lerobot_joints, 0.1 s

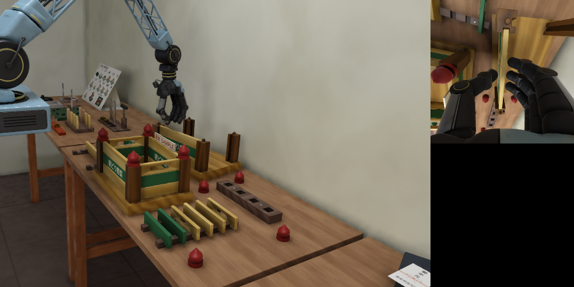R joints -19 41 -4 101 3 31 2, 743 188 222, 11 2 -99, 98 18 11, 17, tips 0 -21 176, 30 19 178, 0 19 179, -30 19 178. Torso joints 666. Base. Camera -96 -1284 648, 57 77 -30, 82 -57 7
{"j1.pos": -18.7, "j2.pos": 41.1, "j3.pos": -4.1, "j4.pos": 101.2, "j5.pos": 3.4, "j6.pos": 31.4, "j7.pos": 2.3, "grip.pos": 11, "thumb_x.pos": 0.0, "thumb_y.pos": -21.5, "thumb_z.pos": 176.1, "index_x.pos": 30.3, "index_y.pos": 19.2, "index_z.pos": 178.3, "middle_x.pos": 0.0, "middle_y.pos": 18.8, "middle_z.pos": 178.6, "ring_x.pos": -30.3, "ring_y.pos": 18.8, "ring_z.pos": 178.0, "t1.pos": 666.0, "forward.pos": 0.0, "left.pos": 0.0, "turn_left.pos": 0.0}

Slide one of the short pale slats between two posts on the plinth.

{"j1.pos": -15.4, "j2.pos": 36.9, "j3.pos": -4.0, "j4.pos": 105.0, "j5.pos": 3.3, "j6.pos": 32.2, "j7.pos": -0.1, "grip.pos": 11, "thumb_x.pos": 0.0, "thumb_y.pos": -21.7, "thumb_z.pos": 176.1, "index_x.pos": 30.3, "index_y.pos": 19.3, "index_z.pos": 178.2, "middle_x.pos": 0.0, "middle_y.pos": 19.0, "middle_z.pos": 178.5, "ring_x.pos": -30.3, "ring_y.pos": 18.7, "ring_z.pos": 177.9, "t1.pos": 665.9, "forward.pos": 0.0, "left.pos": 0.0, "turn_left.pos": 0.0}
